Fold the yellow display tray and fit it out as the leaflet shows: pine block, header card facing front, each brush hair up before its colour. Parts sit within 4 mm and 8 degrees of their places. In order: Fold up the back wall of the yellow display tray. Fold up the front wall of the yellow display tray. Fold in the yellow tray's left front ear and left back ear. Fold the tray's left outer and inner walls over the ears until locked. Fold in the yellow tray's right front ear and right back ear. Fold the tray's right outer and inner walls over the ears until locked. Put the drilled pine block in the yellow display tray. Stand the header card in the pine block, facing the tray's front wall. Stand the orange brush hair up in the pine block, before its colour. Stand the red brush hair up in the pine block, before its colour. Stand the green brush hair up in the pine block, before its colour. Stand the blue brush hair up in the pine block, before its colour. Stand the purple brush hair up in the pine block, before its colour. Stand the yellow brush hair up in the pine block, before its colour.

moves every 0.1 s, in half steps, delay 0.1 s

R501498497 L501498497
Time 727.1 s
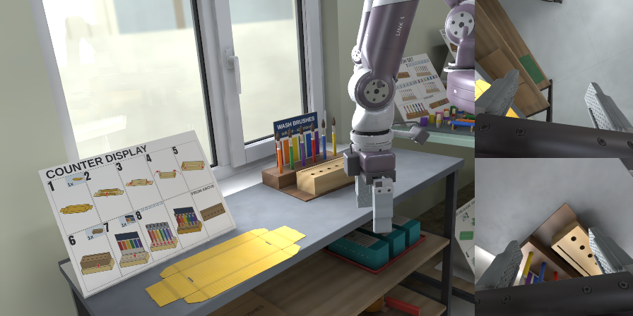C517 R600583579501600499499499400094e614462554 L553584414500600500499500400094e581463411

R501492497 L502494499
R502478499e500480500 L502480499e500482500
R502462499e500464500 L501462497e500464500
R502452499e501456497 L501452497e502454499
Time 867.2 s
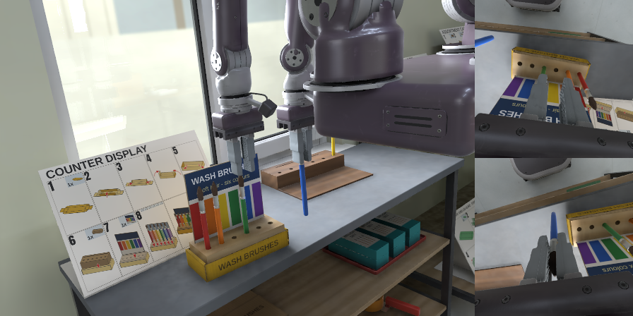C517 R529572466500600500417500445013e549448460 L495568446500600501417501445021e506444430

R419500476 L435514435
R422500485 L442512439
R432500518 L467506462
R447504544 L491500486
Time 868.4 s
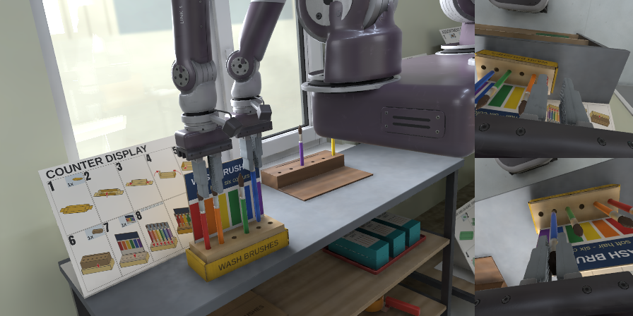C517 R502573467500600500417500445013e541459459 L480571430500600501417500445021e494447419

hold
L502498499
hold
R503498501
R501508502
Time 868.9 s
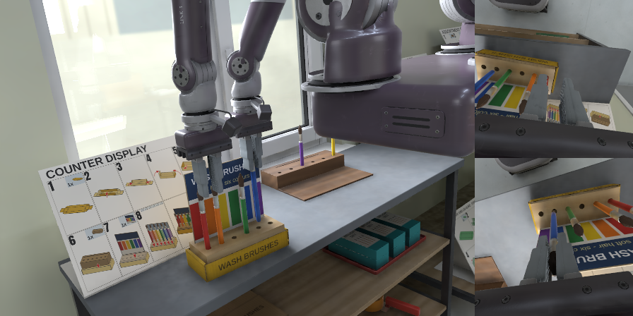C517 R502573467500600500417500445013e541459459 L480571431500600501417500445021e494447420

R500526500
R499534498
R499530498
R502518499
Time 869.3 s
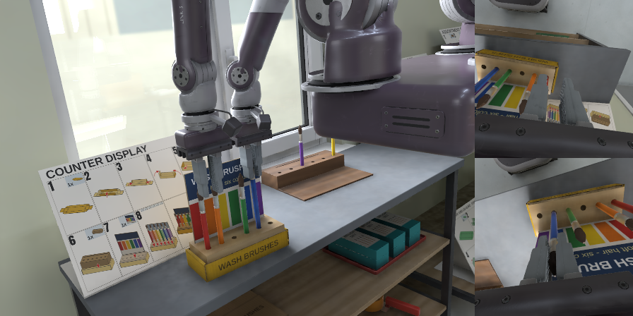C517 R502579467500600500417500445013e540463459 L480571431500600501417500445021e494447420

hold
hold
R502498499
hold
R502512499
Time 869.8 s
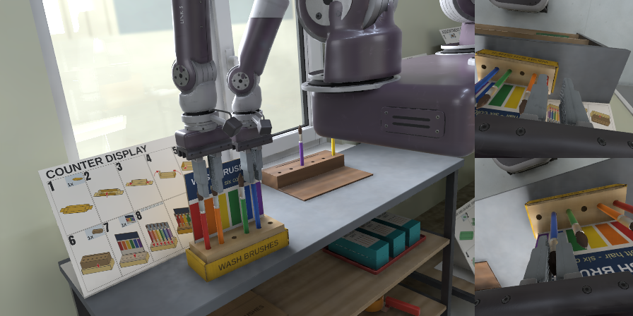C517 R502581467500600500417500445013e539465459 L480571431500600501417500445021e494447420

R503536501
R504542501
R502528499
R504516499500500500510
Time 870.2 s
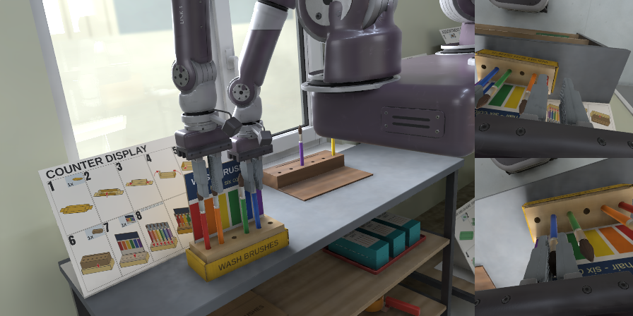C517 R501587467500600500417500445013e537470459 L480571431500600501417500445021e494447420

R506514500499500498508
hold
hold
hold
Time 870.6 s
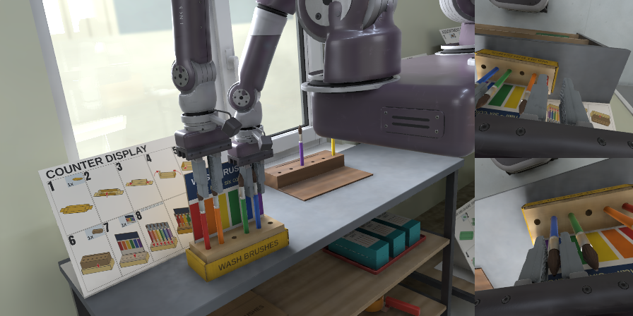C517 R501589467500600500417500445021e537472460 L480572431500600501417500445021e494447420

hold
hold
hold
R502498499
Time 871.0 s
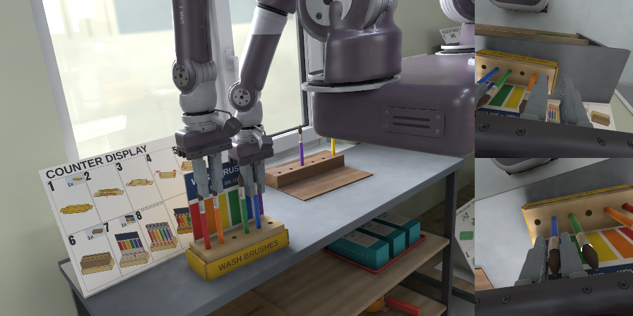C517 R502589467500600500417500445021e537472460 L480571431500600501417500445021e494447420

hold
R502492499
R502468499
R504442499
R504430499
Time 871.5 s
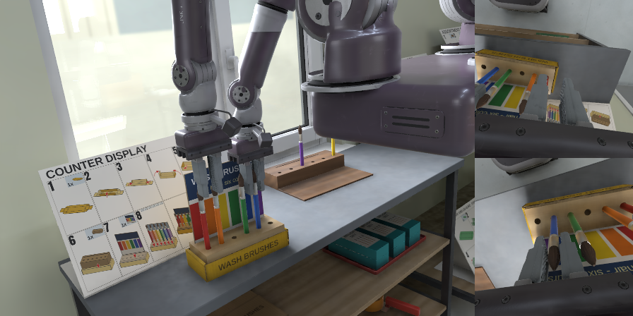C517 R501586467500600500417500445021e538470459 L480571431500600501417500445021e494447420

R507432496
R526448469
R546464447500500500513 L508498504500500500513
R568478470500498500500 L536498522500498500500
